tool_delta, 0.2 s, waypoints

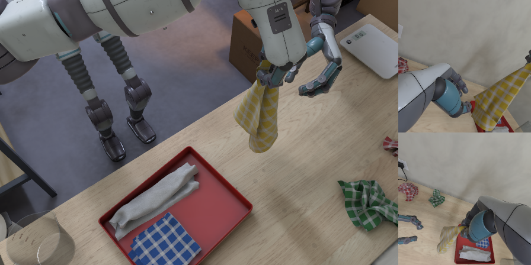R 133 507 438, -3 97 24, 40 23 -89, 0, tips 19 51 153, 30 62 155, 5 64 155. L 252 698 552, -70 41 -58, -64 0 77, 25, tips 22 -35 153, 30 -81 155, 6 -81 154. Base. Camera 1790, 0 87 50, 100 0 0

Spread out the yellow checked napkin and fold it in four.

R500500500511505515500t506534484i498476488m502488494 L500500500t500500500i500500500 B500500500
